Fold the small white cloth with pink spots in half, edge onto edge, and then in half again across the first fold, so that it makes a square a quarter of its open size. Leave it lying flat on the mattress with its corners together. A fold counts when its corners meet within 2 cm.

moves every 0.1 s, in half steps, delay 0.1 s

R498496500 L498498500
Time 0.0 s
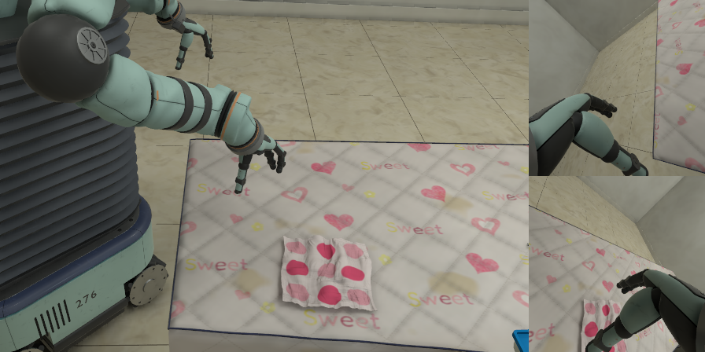C537 R503646445500600500568500573081t513490603i518589604m503590605e447562381 L465636545500600500432500427081t513510603i518411604m503411605e376601545

R498504498 L498506500e502508500
R496520498498500500500e516510499 L498522498498500500500e502526500
R498530498e522516499 L498532498e502544500
R500524500e516516501 L500524502e504546500
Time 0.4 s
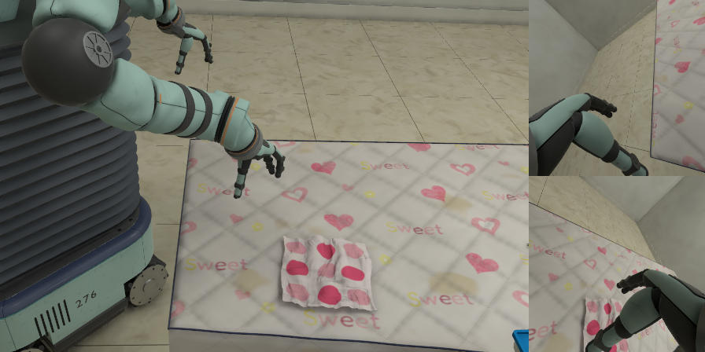C537 R502650444500600499568501573081t513490603i518589604m503590605e449563381 L465640545500600499432499427081t513510603i518411604m503411605e376603545

R502506504502500500500e512508499 L500504502502500498500e504528500
R500494504502500498500e508502500 L500490502
R498494500e504500500
Re502500500
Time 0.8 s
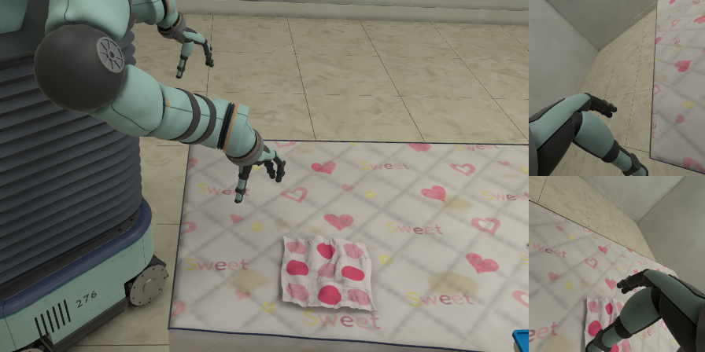C537 R503651445500600500568500573081t513490603i518589604m503590605e451564381 L465641546500600500432500427081t513510603i518411604m503411605e377610544

hold
Rt500501500i500499500m500499500
R504508498500510502500t500506501i500494501m500493500
R510520495500524502500t500511501i500488501m500488500 L498498500
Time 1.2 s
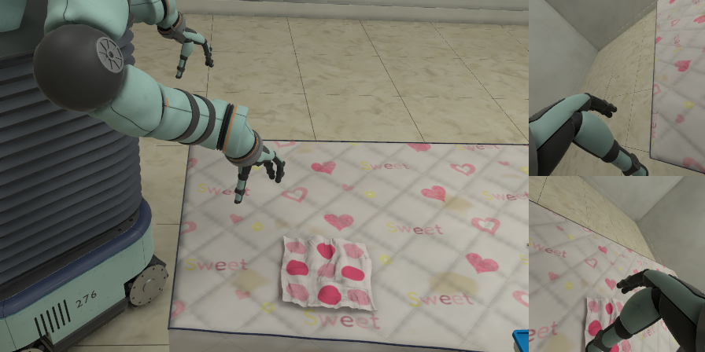C537 R503652445500600500569500573081t513490603i518588605m503589605e451564381 L465641545500600500432500427081t513510603i518411604m503411605e377609545

R514528493500532502500t500515501i500486501m500488500
R514530493498532502500t500513500i500488500m500488500
R512530493498532504500t500511500i500489500m500488500
R514530493498534502500t500512500i500489500m500488500
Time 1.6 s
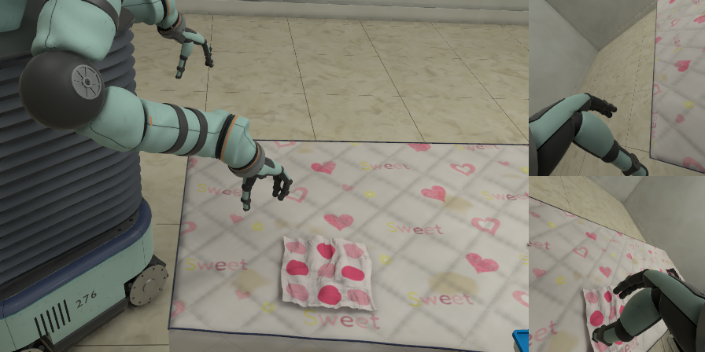C537 R506659443497600500584502555055t513506605i518572606m503574605e443574386 L465641545500600500432500427081t513510603i518411604m503411605e376609545

R514532493498534502500t500512500i500489500m500488500
R514532493498534502500t500506500i500497500m500499500
R514534493498532502500t500499500i500498500m500499500
R512538495498532502500t500502500i500497500m500496500
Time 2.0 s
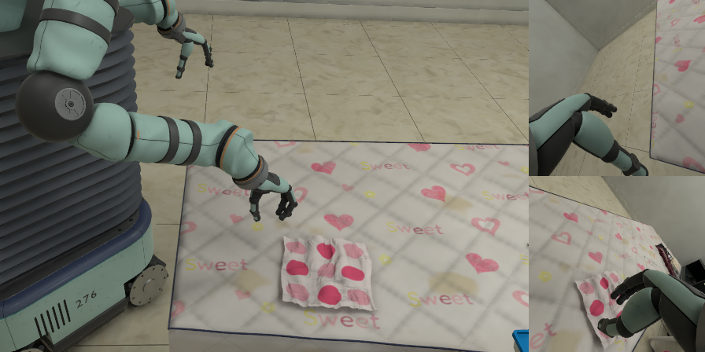C537 R510667441495600500595505532035t513516605i518563606m503564605e436585397 L465641545500600500432500427081t513510603i518411604m503411605e377609545

R514542493498534502500t500508499i500492499m500495499e497542550
R514546493498534504500t500501500i500498500m500499500e510538543
R514550493498532504500t500502500i500498500m500499500e516534541
R514550493498532502500t500499500i500502500m500499500e522530539
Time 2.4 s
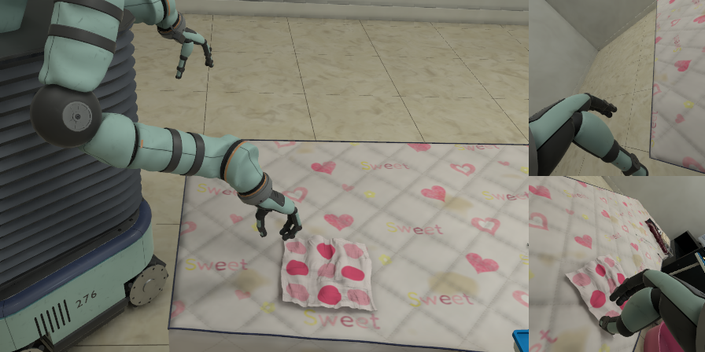C537 R513677440492600501599508507028t513519604i518558605m503561605e435594407 L465641545500600500432500427081t513510603i518411604m503411605e377609544

R510534497498524500500m500498500e519520527
R502512498e509510513
Re502504504
hold
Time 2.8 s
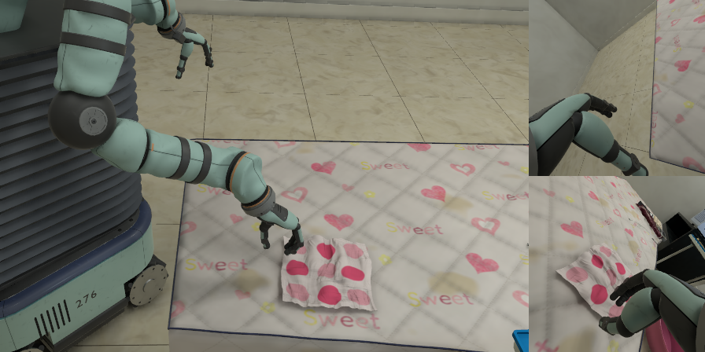C537 R514684439491600501599509493028t513519604i518559605m503560605e439598413 L465641545500600500432500427081t513510603i518411604m503411605e377609544

hold
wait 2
R498494500
hold
R500494500
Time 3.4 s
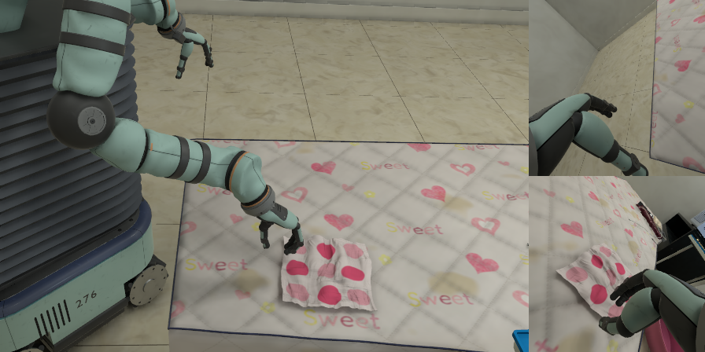C537 R514683439491600501599509493028t513519604i518560605m503560605e438598412 L465641545500600500432500427081t513510603i518411604m503411605e377609544

hold
hold
R507514516502500506500e530508506
R516532531501500512500e553518517
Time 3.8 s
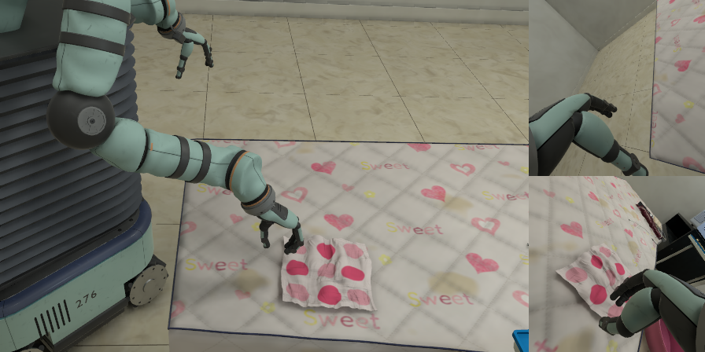C537 R515684439491600501599509493028t513519604i518560605m503560605e438598412 L465641545500600500432500427081t513510603i518411604m503411605e377609544

R520536533501502514500
R518534533501502514500
R513528523499500510500
R505524512
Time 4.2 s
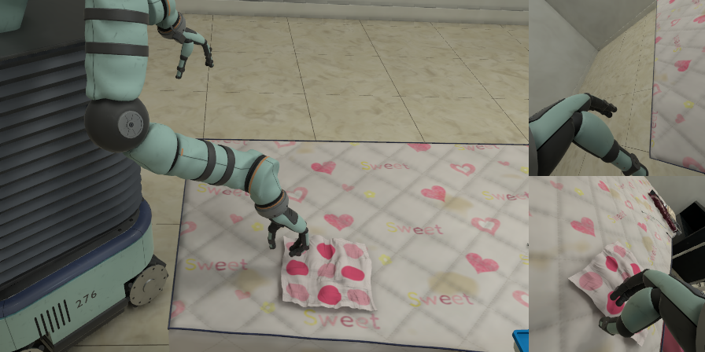C537 R519692447481598502598520493028t513519604i518560605m503560605e449602417 L465641545500600500432500427081t513510603i518411604m503411605e377609544

R502520506
R500518502500500500500
R500516500
R500514500
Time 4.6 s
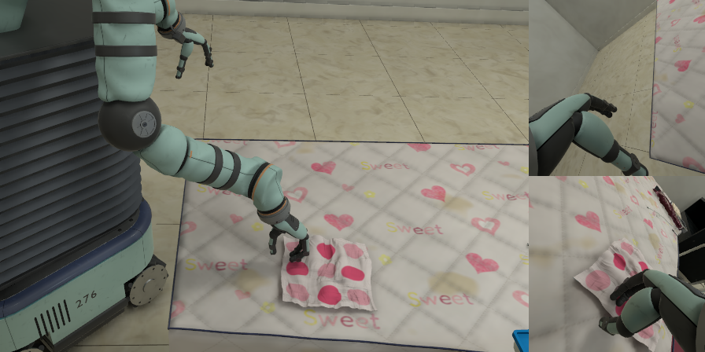C537 R519698448479598501598521493028t513519604i518560605m503560605e453604421 L465641545500600500432500427081t513510603i518411604m503411605e376609544

R498508500
hold
hold
hold
R500500500
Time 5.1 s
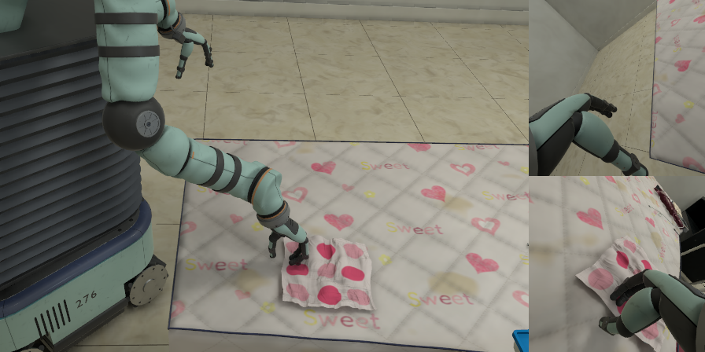C537 R519700448479598501598521493028t513519604i518560605m503560605e454605422 L465641545500600500432500427081t513510603i518411604m503411605e377609544

R500504500
hold
hold
R498502500
R498506500
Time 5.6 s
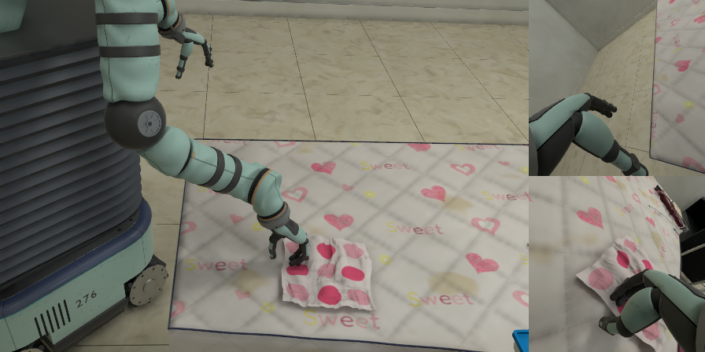C537 R519700448480598501598520493027t513519604i518559605m503559605e455605423 L465641545500600500432500427081t513510603i518411604m503411605e377609544

hold
Ri500502501m500502501
hold
Ri500503501
Rm500503501
R490504505500502502500i500504501
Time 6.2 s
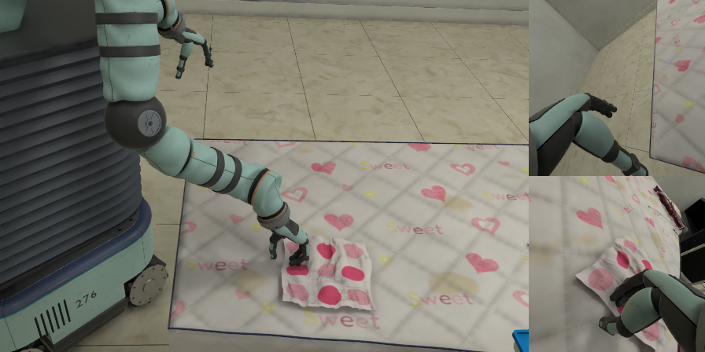C537 R519700448480598501598520493026t513519604i518558605m504558605e455605423 L465641545500600500432500427081t513510603i518411604m503411605e377609544

R481502513500504502500
R473504521502506502500i501503501m500503501
R469504524502508502500i501501501e483504513
R464506530500508502500m500501500e487504509
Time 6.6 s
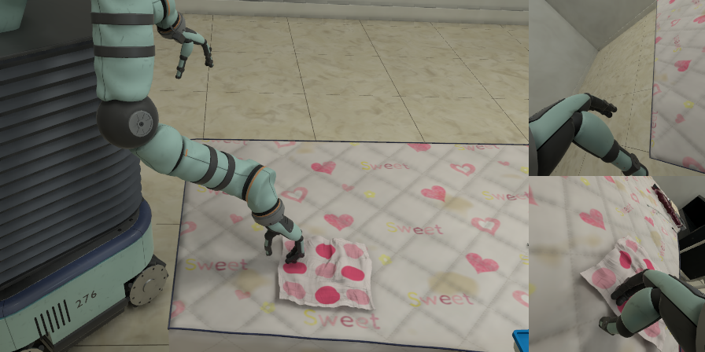C537 R516700450481598502597520489030t513519604i517563606m503561606e451605425 L465641545500600500432500427081t513510603i518411604m503411605e377609544

R462506532500508504500i501498501m500499500e487504509
R458506532502508504500i501497500e487504509
R460508532502508504500i502495500m500498500e489502509
R462508530500508504500i502493499e493502510
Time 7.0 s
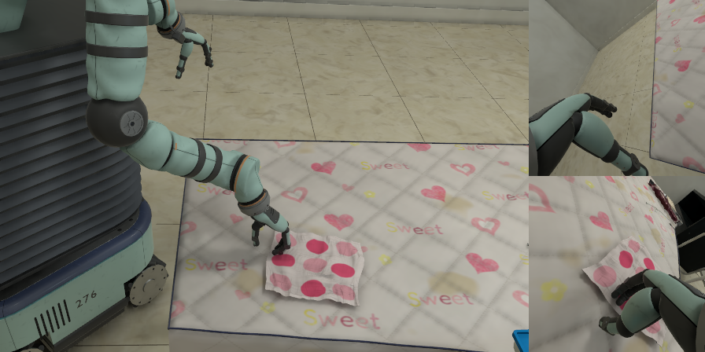C537 R509700457481598504597519483032t513519604i517565606m503561606e447606426 L465641545500600500432500427081t513510603i518411604m503411605e377609544

R464508528500506504500i502493499e496502508
R469506524502504504500i501492499e498502508
R475504519502504502500e500500504
R485492511e504498492
